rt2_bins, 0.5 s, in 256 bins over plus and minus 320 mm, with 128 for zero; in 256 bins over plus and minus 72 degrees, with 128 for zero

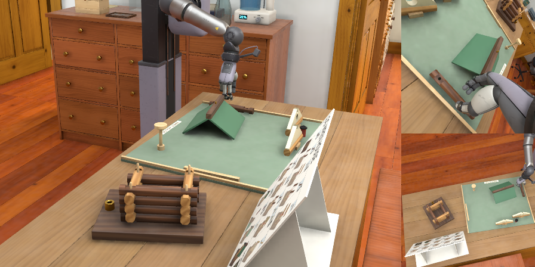R 438 -517 73, 1 36 -93, -3 -93 -36, 27, tips 13 20 105, 20 59 105, 5 59 105, -9 34 55. Base. Camera 1016 -2183 643, -36 85 -38, 92 39 2

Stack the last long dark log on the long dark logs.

0 128 128 122 128 128 128 171 128 128 128 128 128 128 128 128 128 128 128 128 128 128 128
